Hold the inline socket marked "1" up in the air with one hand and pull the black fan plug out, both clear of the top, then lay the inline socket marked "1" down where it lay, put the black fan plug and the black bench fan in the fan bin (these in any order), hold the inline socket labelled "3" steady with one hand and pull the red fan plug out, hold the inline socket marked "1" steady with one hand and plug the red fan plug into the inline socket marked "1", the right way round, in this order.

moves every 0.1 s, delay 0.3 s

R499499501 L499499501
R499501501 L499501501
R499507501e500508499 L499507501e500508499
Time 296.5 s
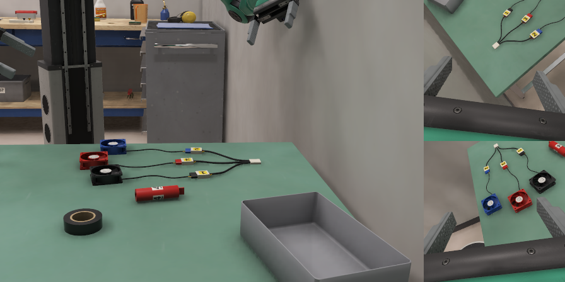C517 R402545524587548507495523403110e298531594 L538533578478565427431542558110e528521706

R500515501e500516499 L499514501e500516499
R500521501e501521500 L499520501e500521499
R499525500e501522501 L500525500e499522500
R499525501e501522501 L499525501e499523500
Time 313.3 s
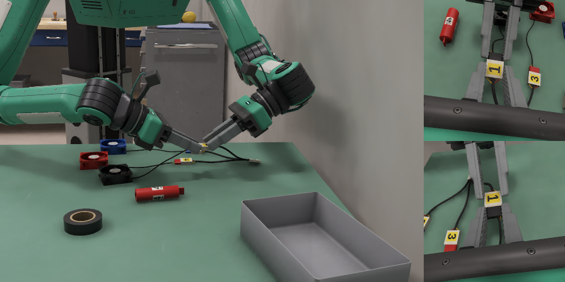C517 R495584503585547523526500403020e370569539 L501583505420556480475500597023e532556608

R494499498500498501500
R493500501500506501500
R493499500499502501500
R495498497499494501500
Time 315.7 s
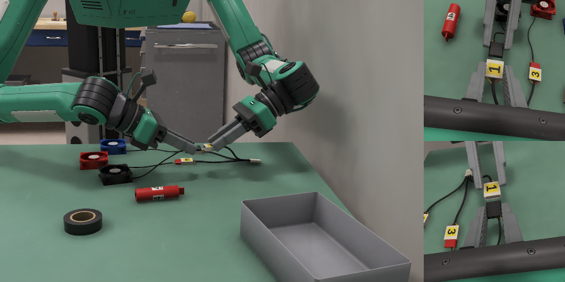C517 R493584502585549521524500403020e367567538 L503584505420557480475500597023e533555609

R490510487498507511500 L490522499e494500496
R489514486497507512500e502499496 L495522500e496500497
R491517489498505510500 L499519501
R496520495499503505500 L500514501
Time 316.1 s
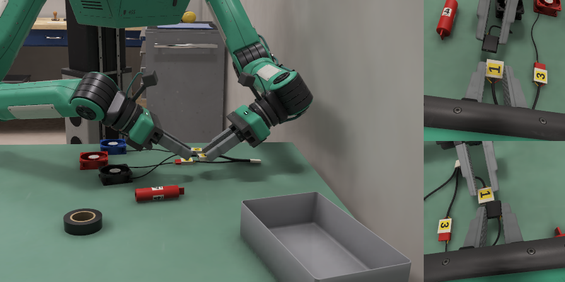C517 R490587497579559514517500401020e366565536 L499591504420557480476500597023e530556608

R499518499 L500508501
R499513502
R499507502500500501514 L500500502500500500516
hold
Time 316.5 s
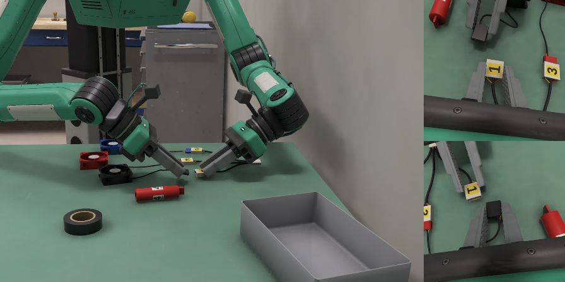C517 R488595494574567509512500401020e367566536 L499598504420557480475500597023e529556607

R500500501
R500499501
hold
hold
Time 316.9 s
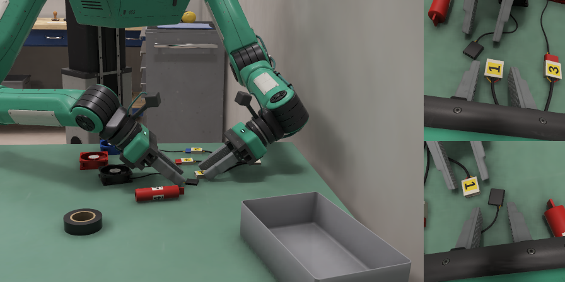C517 R487598494574567509512500401034e367566537 L499598504420557480475500597039e529556607

hold
hold
R498494501 L502493502
R495488501 L504486503
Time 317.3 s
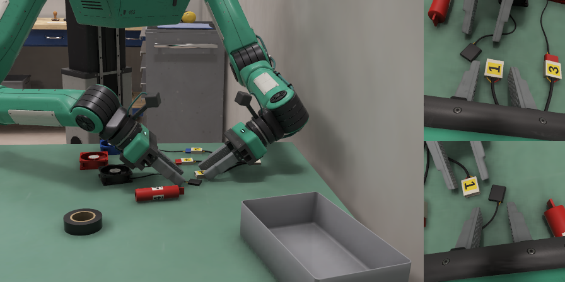C517 R487598494574567509512500401034e367566536 L499598504420557480475500597039e529556607

R492481500 L507478505
R487476501500500500509 L508474510499501500500
R475476501499498502500 L502479524499503500500
R464479501498496504513e472479493 L494487536500504500500
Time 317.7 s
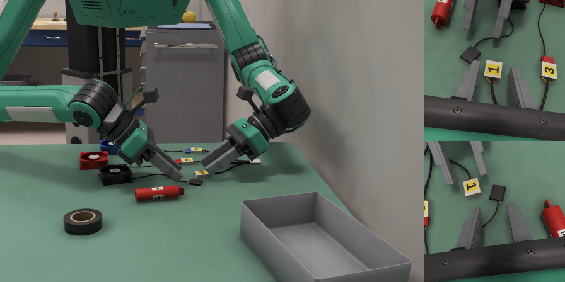C517 R485593494574567509512500401034e364565535 L501593505420557480475500597039e531556608

R455485503498494506500e468475495 L489494539500504500500
R451489503499493507511e466471497 L489498535500503500500
R451491502499493508500e467470499 L491500527500503501500
R453492502499493508508 L494500518
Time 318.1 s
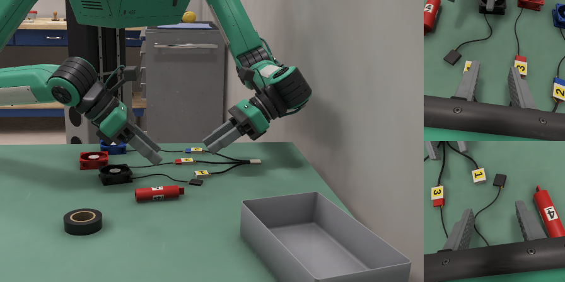C517 R471584494569571511517499401056e352556534 L500587518420558483480501598039e534562619

R460494503499494506500 L498500510
R468495502499496505503
R477496502499497504500 L500498501500501500500
R485497502499498503500
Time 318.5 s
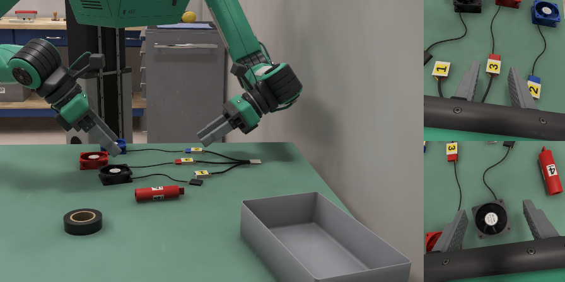C517 R451581495560578516526500404075e339544535 L497587526419557485482500598039e534565626

R492498501
hold
hold
hold
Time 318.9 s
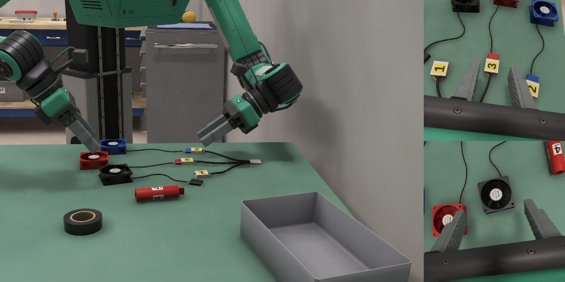C517 R444580495556581517529500404078e335539536 L497587526419557486483500599039e534565626

R503503502500499500500
R506507503
R510513503500499500500
R513517504500499500500
R516521505500499500500
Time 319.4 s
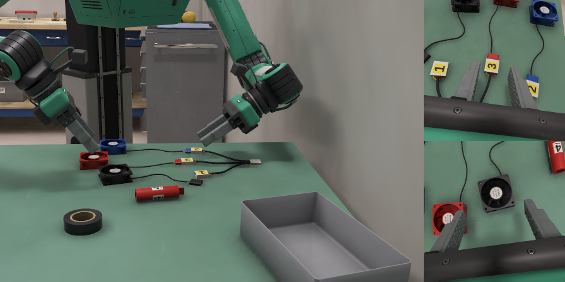C517 R445581495556581518530500405078e335540536 L497587526419557486483500599039e534565626

R516521506
R513518506
R510514505
R508509504
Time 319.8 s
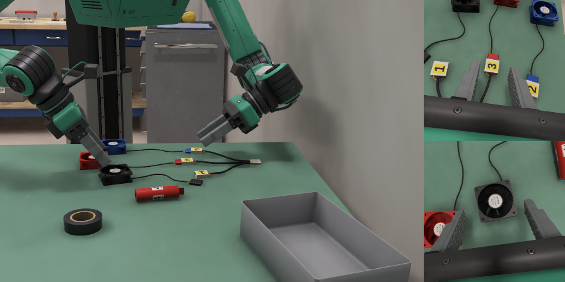C517 R451590497556581519531500405078e340545533 L497587526419557486483500599039e534565626

R505507504
R503503502
hold
hold
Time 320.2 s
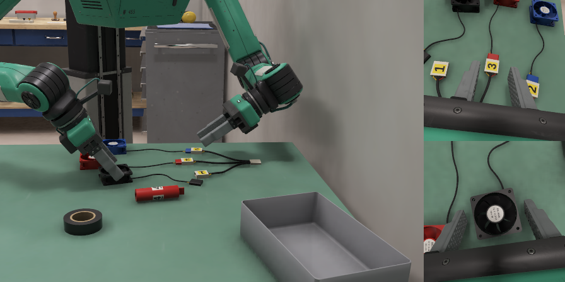C517 R455596498556581519531500405078e343548534 L497587526419557486483500599039e534565626

R499499502500499500495
hold
hold
hold
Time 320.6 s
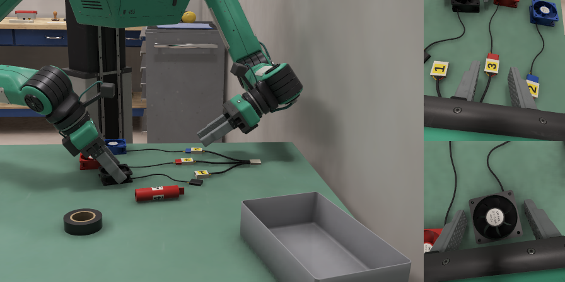C517 R455596498556581519531500405078e344548533 L497587526419557486483500599039e534565626

R500499501500500500460
R500499501500500500460
R500499501499500500490
R500499501499500500490
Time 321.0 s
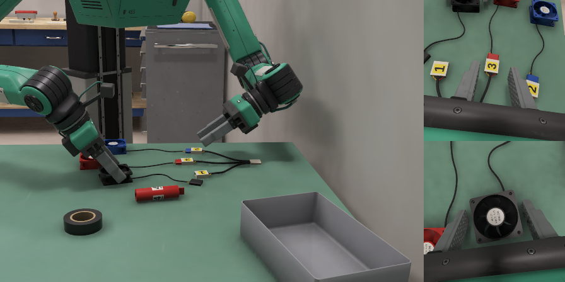C517 R455596498556581519532500405063e344548533 L497587526419557486483500599039e534565626

R500499501500500500490
hold
hold
hold
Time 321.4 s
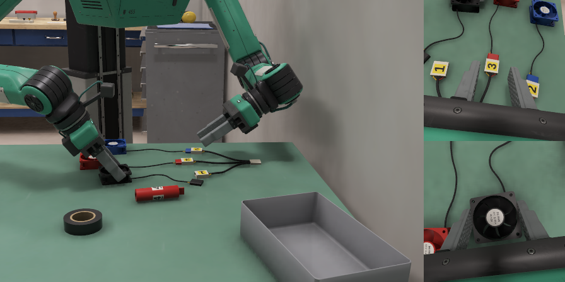C517 R455596498556581519532500405060e344548533 L497587526419557486483500599039e534565626

hold
R500493502
R500487502
R499478501e498497497
R500469501
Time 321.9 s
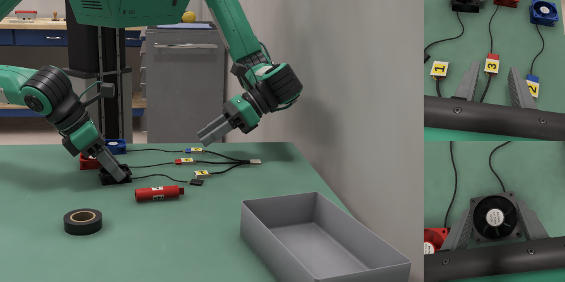C517 R455595498556581519532500405060e343548533 L497587526419557486483500599039e534565626

R502459502
R504452502
R506448503
R508447504
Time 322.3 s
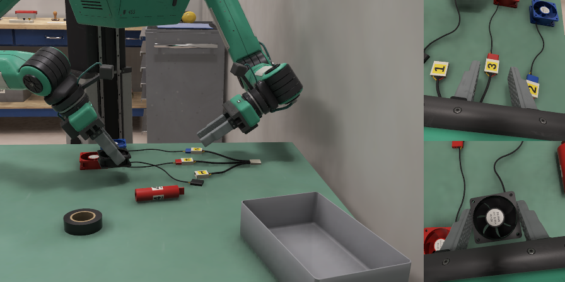C517 R456583498555581519532500405060e342545530 L497587526419557486483500599039e534565626

R509447504
R510447504
R513448499500501499500
R517452492500503499500
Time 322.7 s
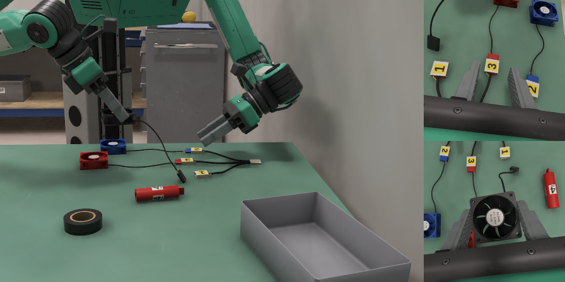C517 R459560499555581519532500405060e344539520 L497587526419557486483500599039e534565626

R525466480500506500500e524483461
R532480468500508500500e529486463
R535491462500509499500e532493470
R535496459500510499500e535501476
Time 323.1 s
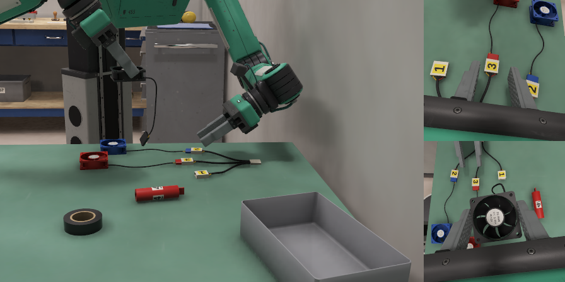C517 R467541495556581516527500404060e351531503 L497587526419557486483500599039e534565626

R535499458499511500500e539508481 L499499502
R535500459499511500500e541511484
R535500459499510499500e543511486
R535500458499510499500e544511488
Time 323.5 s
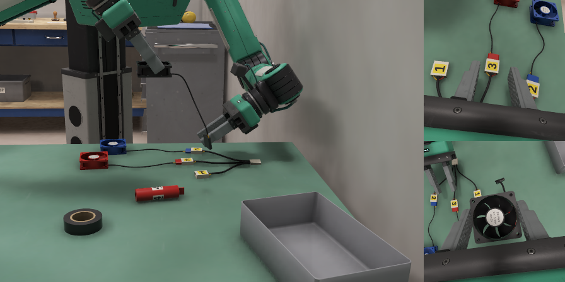C517 R481539477558581508513501401060e366530492 L497587526419557486483500599039e534565626

R535500458499511500500e545508489
R536500459499511500500e546505490
R536500460499510500500e546503492
R535500460499510500500e546500493
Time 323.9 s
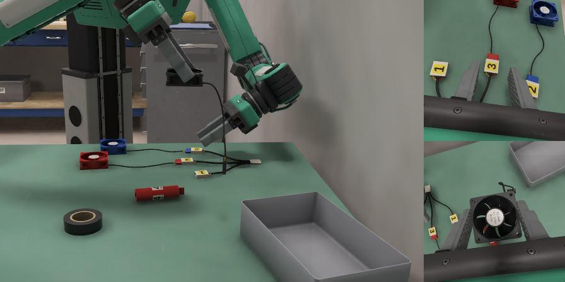C517 R496539458559581499498501400060e385533486 L497587526419557486483500599039e534565626

R534500459499511500500e545498494
R534500459499511499500
R535500460499510499500
R534500461499510500500
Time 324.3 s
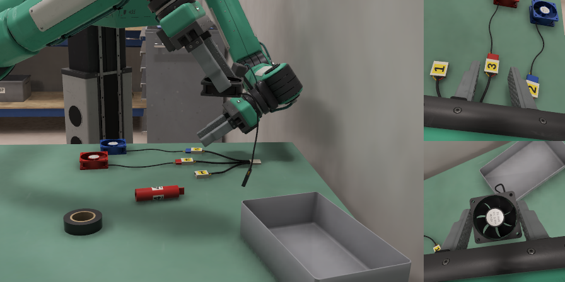C517 R511538439558581490483501402060e404533482 L497587526419557486483500599039e534565626

R529500467499509500500
R524500474499507500500
R516500482499505500500
R511500489499503500500
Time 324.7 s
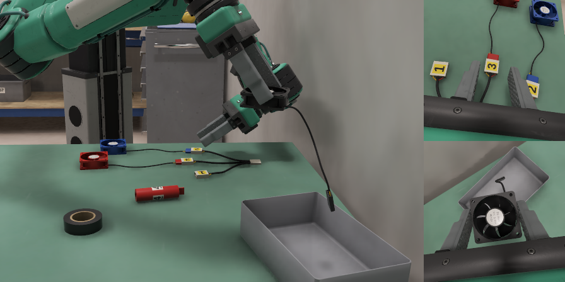C517 R525538422556581482469501405060e422528480 L497587526419557486483500599039e534565626

R506501496
hold
R500499502499500500500
hold
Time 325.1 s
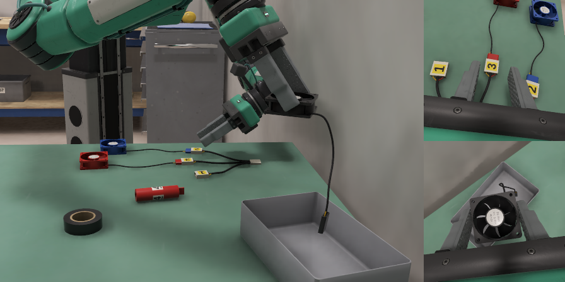C517 R530539415555581479464501407060e429524479 L497587526419557486483500599039e534565626

hold
hold
hold
hold
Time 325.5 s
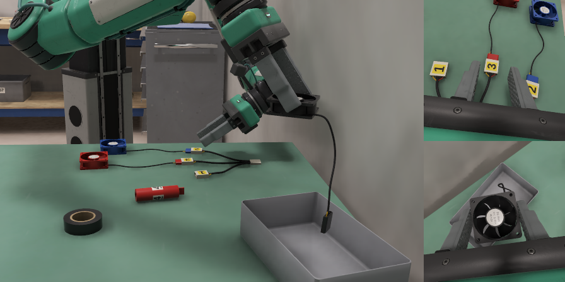C517 R530539415555581479464500407060e429525479 L497587526419557486483500599039e534565626

hold
hold
hold
hold
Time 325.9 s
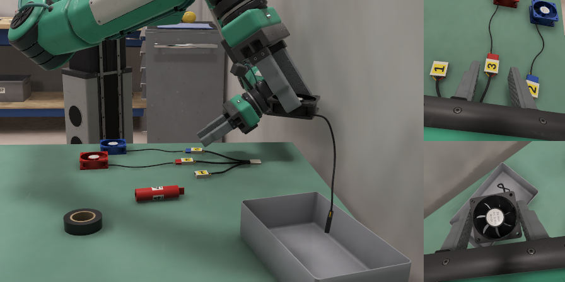C517 R530539415555581479464500407060e429525479 L497587526419557486483500599039e534565626

hold
hold
hold
hold
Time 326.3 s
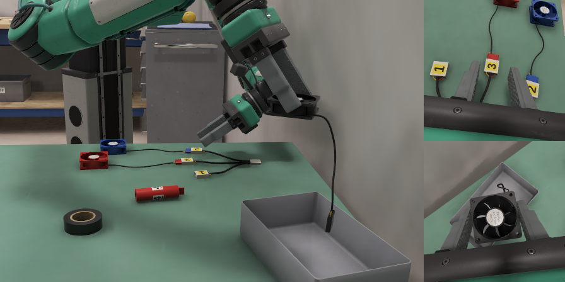C517 R530539415555581479464500407060e429525479 L497587526419557486483500599039e534565626

hold
hold
hold
hold
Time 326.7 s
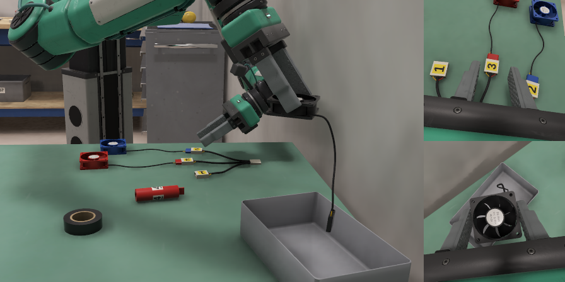C517 R530539415555581479464500407060e429525479 L497587526419557486483500599039e534565626

R500505501
R500512500
R501521499e506509506
R502529497
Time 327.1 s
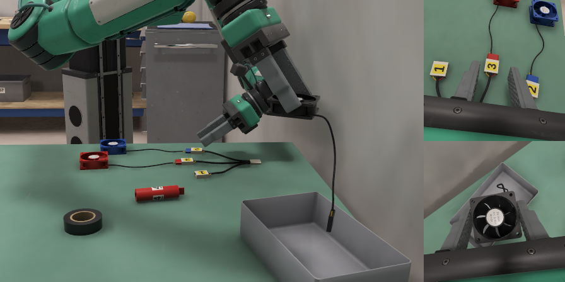C517 R530540415555581479464500407060e429525480 L497587526419557486483500599039e534565626

R503535496
R503536497
R507535504
R511533512
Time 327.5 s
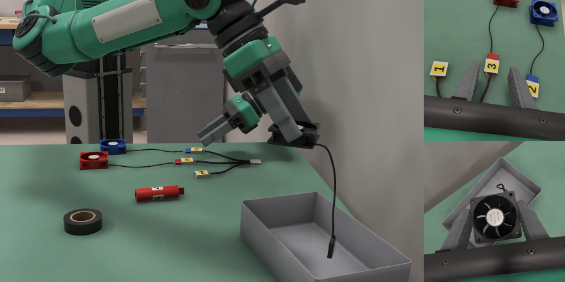C517 R531552413555581479464500407060e430529482 L497587526419557486483500599039e534565626

R514530520
R516526524
R516526525
R514528523
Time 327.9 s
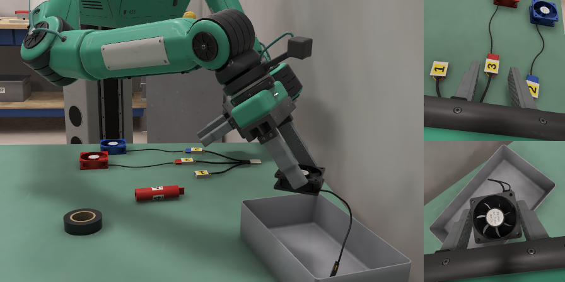C517 R536568417555581479464500407060e432534486 L497587526419557486483500599039e534565626

R510533517e511514513
R505534509e511512512
R502532505
R500526502
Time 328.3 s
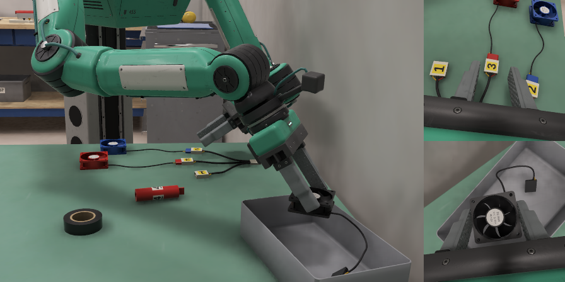C517 R542581426555581479464500407060e435540491 L497587526419557486483500599039e534565626

R500518502
R499512502500500500510
R499505502
hold
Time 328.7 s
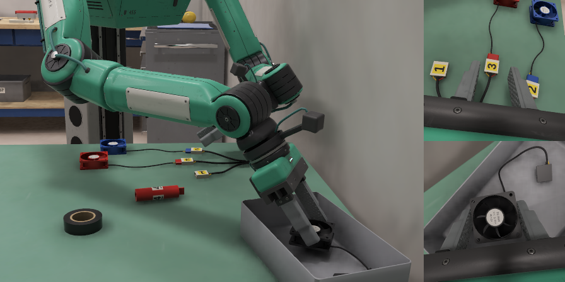C517 R543593427555581479464500407060e437543494 L497587526419557486483500599039e534565626

hold
hold
hold
hold
